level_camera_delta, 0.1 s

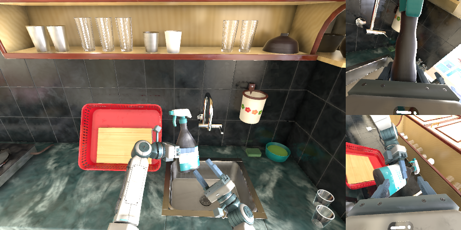R 117 529 513, -59 -46 66, 48 -86 -17, 78. L 65 505 605, 89 24 38, 45 -42 -79, 56. Head 2 29. Camera 960, 0 49 87, 100 0 0

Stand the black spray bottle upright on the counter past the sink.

R497489503479496507493 L495517500520492508493
